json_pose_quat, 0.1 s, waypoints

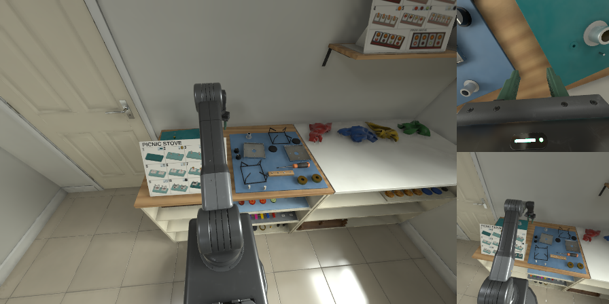R 775 -52 114, 0 1 -100, 39 92 1, 46. Base. Head -6 46. Camera -86 -9 759, 69 -7 -72, -11 -99 0
{"arm": {"position": [0.775, -0.052, 0.114], "rotation": [0.000, 0.197, 0.980, 0.003], "gripper": 0.046}, "base": [0.000, 0.000, 0.000], "head": [-0.108, 0.802]}

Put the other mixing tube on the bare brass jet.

{"arm": {"position": [0.772, -0.173, 0.103], "rotation": [0.000, 0.167, 0.986, 0.001]}, "head": [-0.114, 0.803]}
